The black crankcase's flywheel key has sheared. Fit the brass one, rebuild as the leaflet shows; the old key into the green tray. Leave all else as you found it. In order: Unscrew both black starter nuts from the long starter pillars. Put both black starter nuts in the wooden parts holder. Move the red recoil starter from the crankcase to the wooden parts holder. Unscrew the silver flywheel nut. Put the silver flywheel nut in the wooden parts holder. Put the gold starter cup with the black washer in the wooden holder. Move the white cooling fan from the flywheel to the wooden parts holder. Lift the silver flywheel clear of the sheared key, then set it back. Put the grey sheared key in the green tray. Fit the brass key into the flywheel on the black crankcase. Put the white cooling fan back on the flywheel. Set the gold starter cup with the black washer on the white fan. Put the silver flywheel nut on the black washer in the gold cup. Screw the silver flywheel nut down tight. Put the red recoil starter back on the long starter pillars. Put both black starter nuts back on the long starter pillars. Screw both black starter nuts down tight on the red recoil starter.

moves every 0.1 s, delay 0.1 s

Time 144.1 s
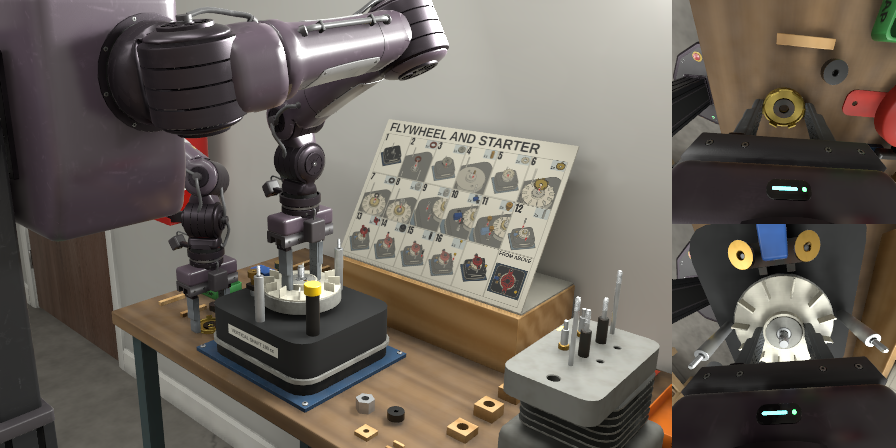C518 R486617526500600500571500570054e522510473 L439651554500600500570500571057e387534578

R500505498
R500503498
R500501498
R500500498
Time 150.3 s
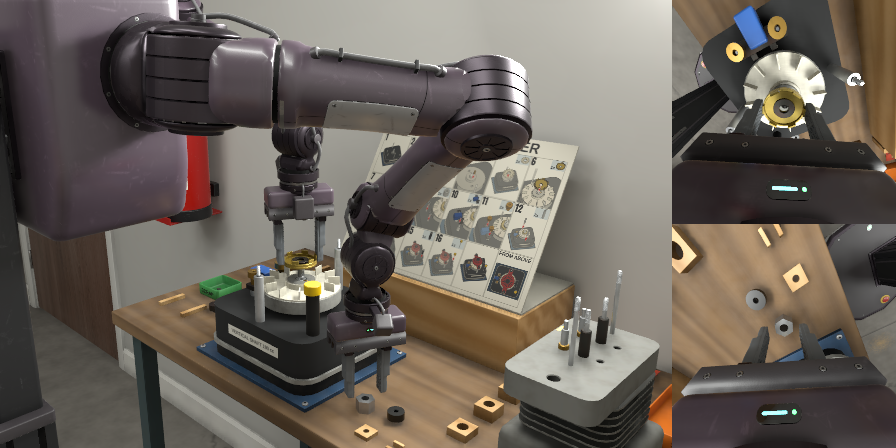C518 R512644482499600500404499470042e539527431 L485607527500600501596500526057e429507563

R499505500500500500500
R498505500e499507501 L499500500
R499505500e499508499 L499500500
R499505499e499506501 L498501499
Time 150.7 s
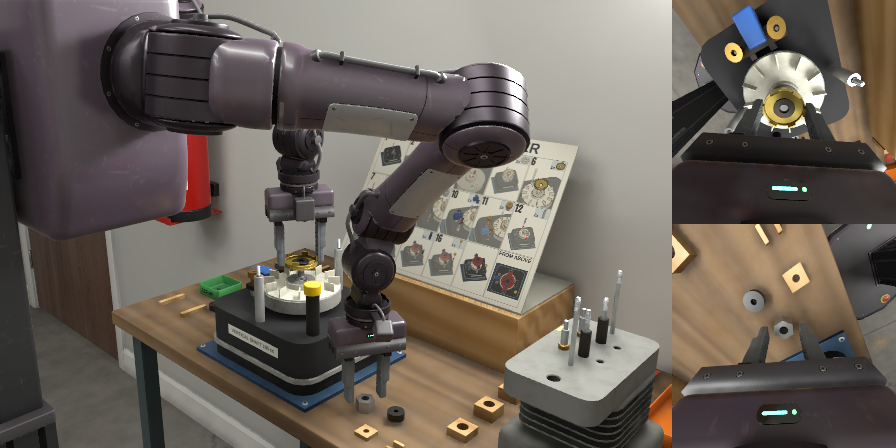C518 R513647483499600500405499470042e539530431 L486607527500600501596500526057e429507563

R499504500e499506501 L498501499
R498504500500500500474e499506501 L498501500
L499502500
R499500500 L499504500
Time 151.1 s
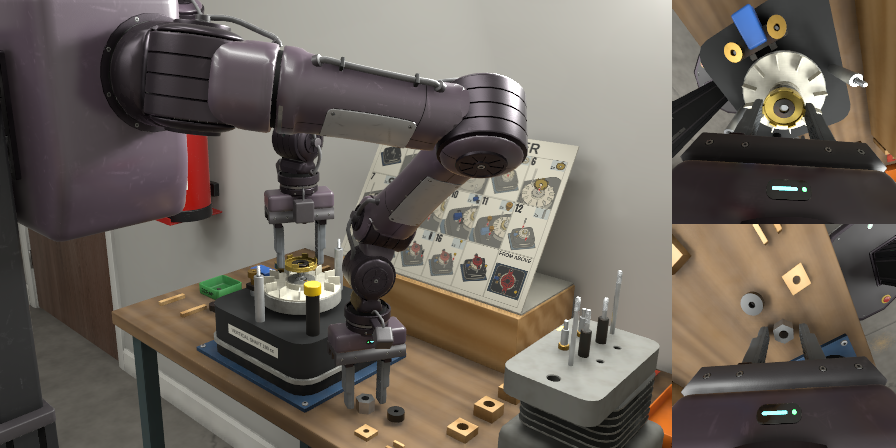C518 R512649482499600500404499470036e539532431 L486608527500600501596500526057e429508563

L498505500
L498504500
L498504500
L498504500
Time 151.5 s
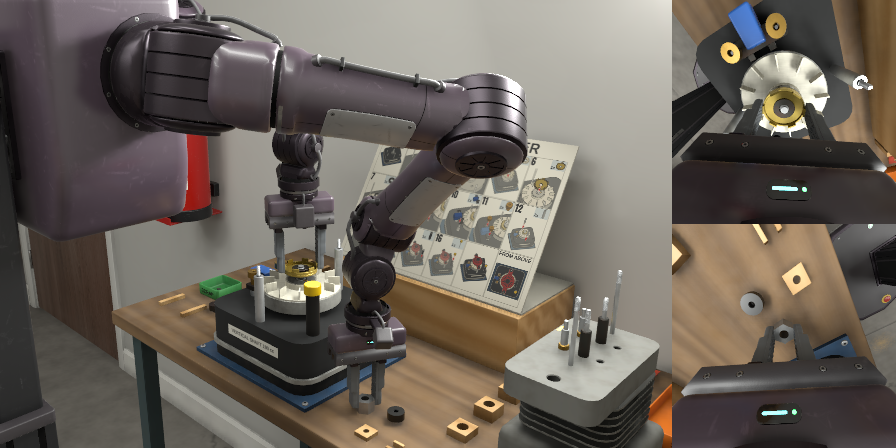C518 R512649482499600500404499470025e539532431 L486611527500600500596500526057e429509563

L498504500
L498505500
L498505500
L498504500
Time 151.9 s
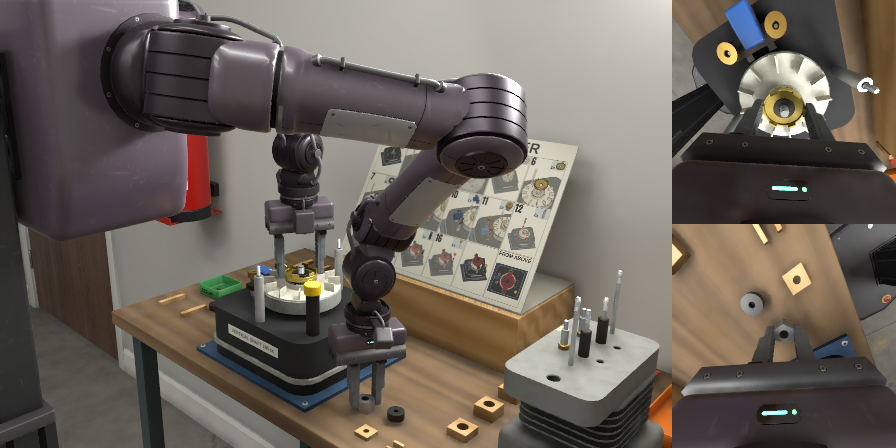C518 R512649482499600500404499470025e539532431 L486613527500600501596499526057e430511563

hold
hold
L498500500499500500511
hold
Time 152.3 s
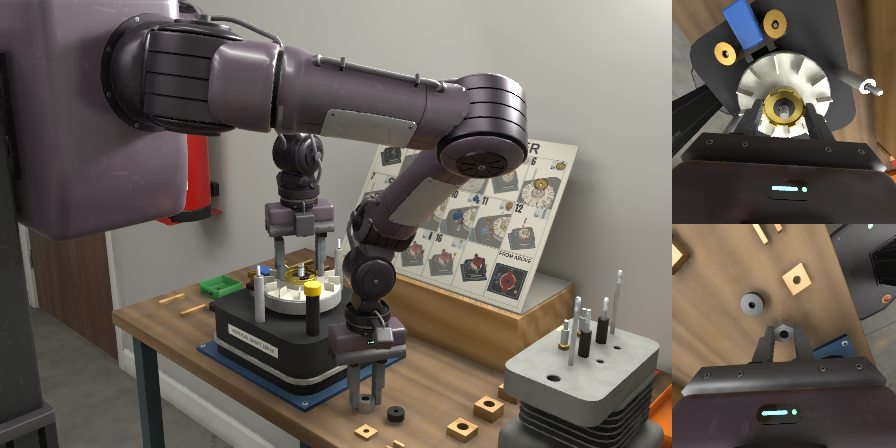C518 R513649482499600500404499470025e539532431 L486614527500600500596500526057e430511563

hold
hold
hold
hold
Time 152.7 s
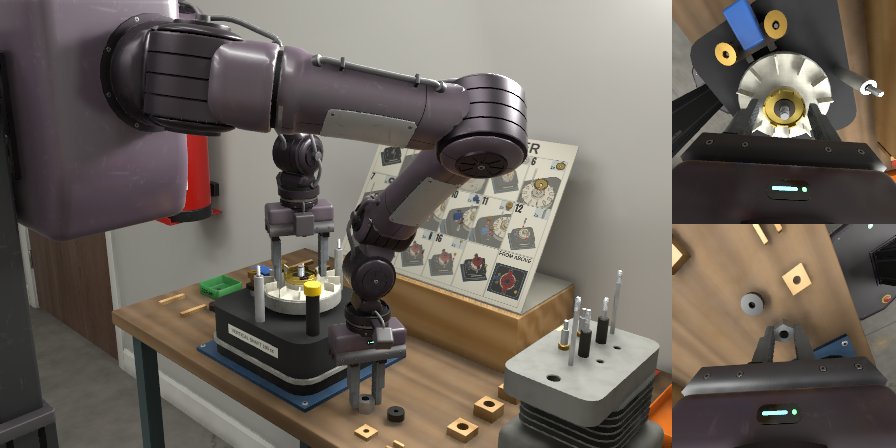C518 R512649482499600500404499470025e539532431 L485614527500600500596500526068e430511563

hold
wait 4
R499495500
R499487500
R499476501500497499500 L499494499
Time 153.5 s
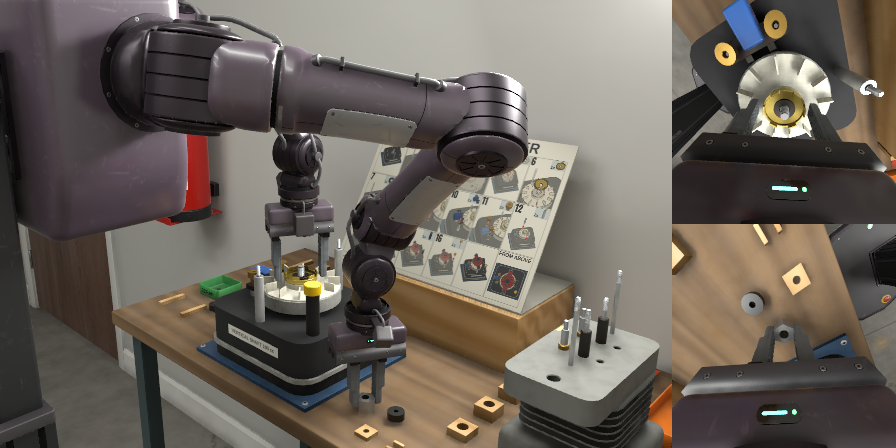C518 R513646482499600500404499471025e539530430 L486614527500600500596500526068e430511563

R498467501500492499500 L498485499500500500488
R497457501500484500500 L496477507500498500500e494485502
R496448503500475500500 L494472518501495500500
R494444508499470500500 L491477533500492500500
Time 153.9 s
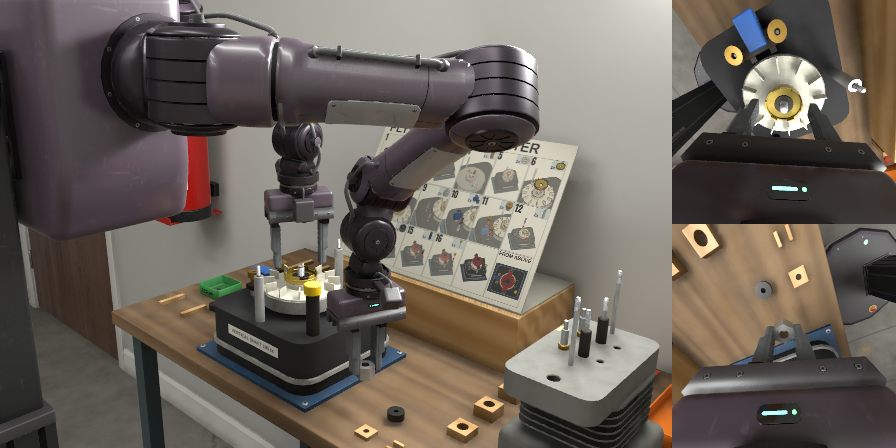C518 R512628483500600501414500448025e540520426 L485605530500600500595500530058e426506565

R491444513499468500500 L487489548500490500500
R487447520499468500500 L484501558500489500500
R483451527499468500500e495470527 L484510560500488500500
R478460534500468500500e491468538 L485517558500488500500
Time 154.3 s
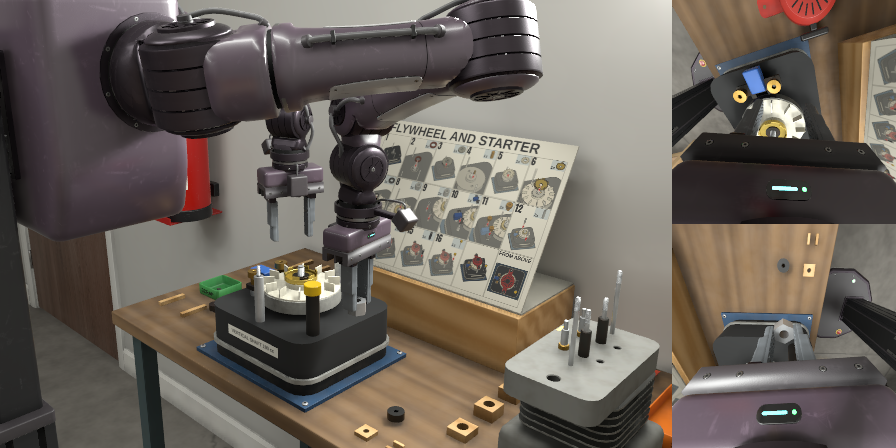C518 R507605492500600500449500414025e539508432 L479604554500600500589500545056e413506572

R474470541500468500500e486469548 L486520556500489500500
R471482546500468500500e481479555 L486524553500489500500
R469495548500468500500e478491556 L485530551501489500500
R470506547500469500500e476500554 L488534546501489499500
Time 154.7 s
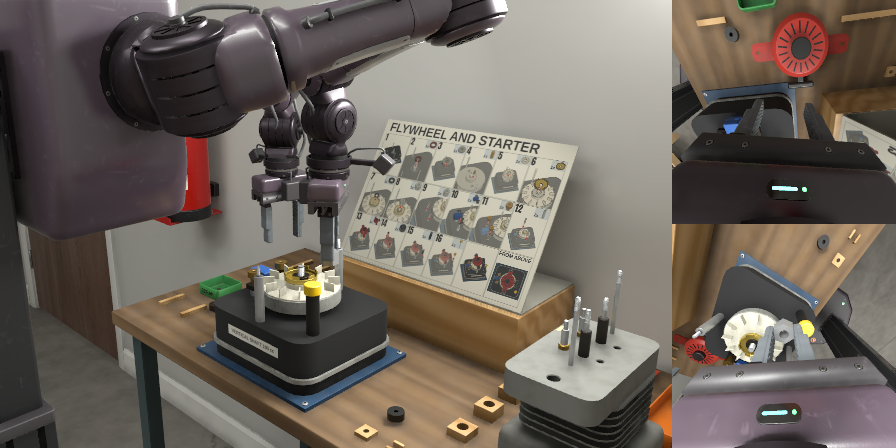C518 R495597512500600499496499400025e531498455 L473616578500600500580501560056e407512575

R473513542501471500500e475505548 L491538539501489499500
R480516531501477500500 L493534526501491500500
R489514517501485500500 L497524511501494500500
R495509506501492501500 L499513501
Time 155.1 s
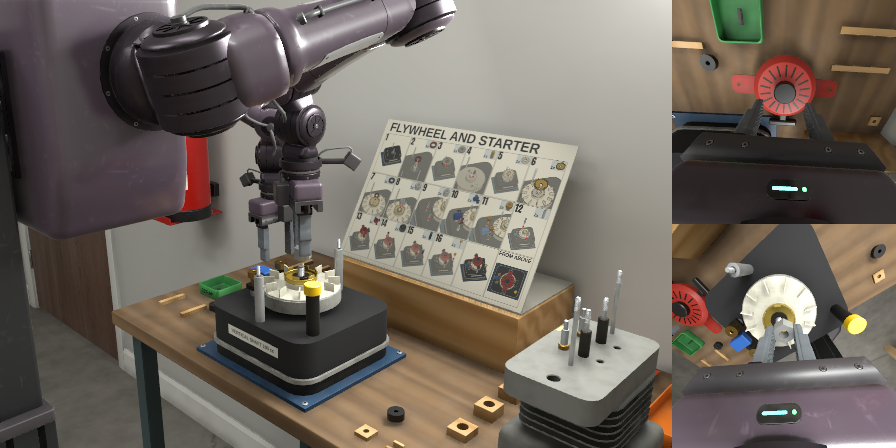C518 R486603527501600499531499405025e522500471 L470630591500600500571500570056e408521575

hold
L500500498
R500499499 L500499499
hold
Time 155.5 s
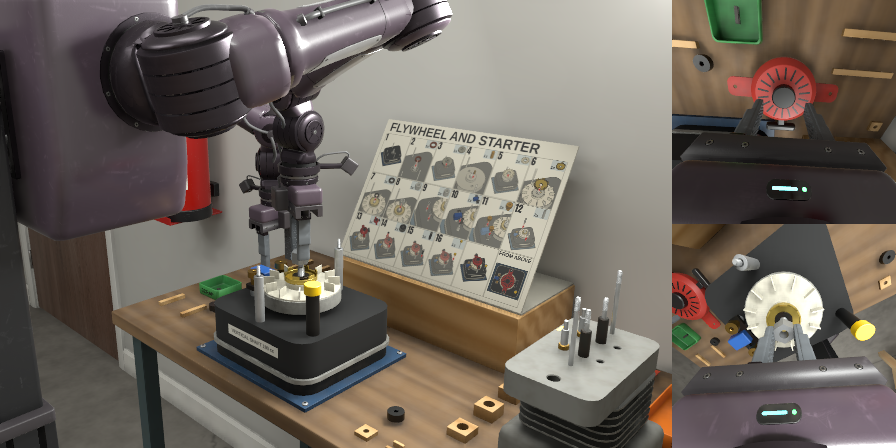C518 R486604527500600500533500406025e522501471 L470632591500600500571500570056e408522575

hold
hold
R501499497 L501498497
hold
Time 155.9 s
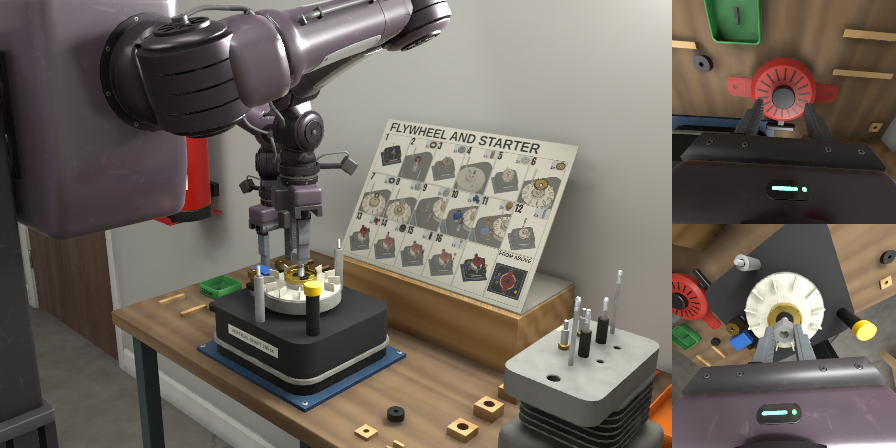C518 R486604527500600500533500406025e522501471 L470632591500600500571500570056e408522575

hold
hold
hold
R499501499
R499503499
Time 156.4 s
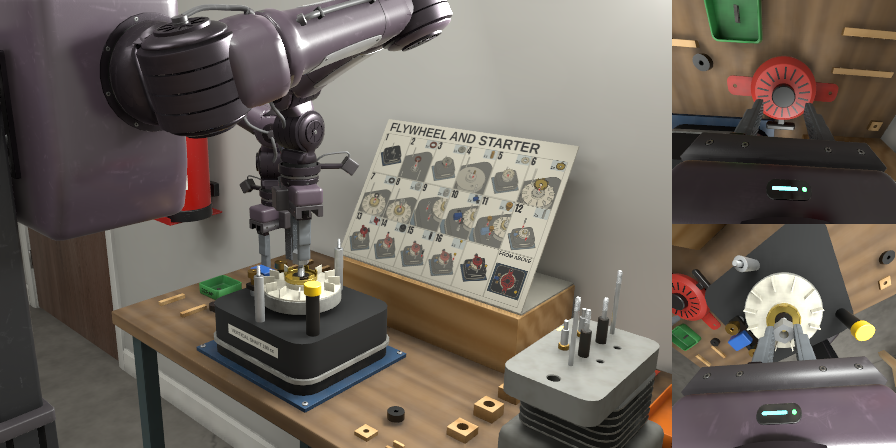C518 R486604527500600500533500406025e522501471 L470632591500600500571500570056e408522575

R500506498
R500508498
R500508499
R500506499
